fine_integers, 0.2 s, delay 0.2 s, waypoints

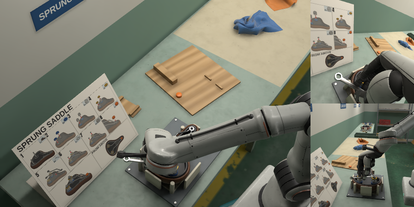R 462 281 144, 11 10 -99, 62 -79 -1, 7, tips 21 50 177, 34 78 179, 8 79 177, -14 61 79, -31 60 72. Base. Camera -19 734 1256, 44 -45 -77, -72 -70 -1
46220,28070,14353,-29042,-10004,-2203,739,2119,5019,17680,3429,7827,17867,826,7950,17705,-1415,6108,7899,-3142,5977,7191,0,0,0

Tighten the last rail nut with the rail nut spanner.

47087,29187,15153,-29029,-9995,-2145,0,2315,7894,16595,3058,6339,17238,769,6826,17182,-1432,6141,7855,-3088,5973,7197,-42,19,2
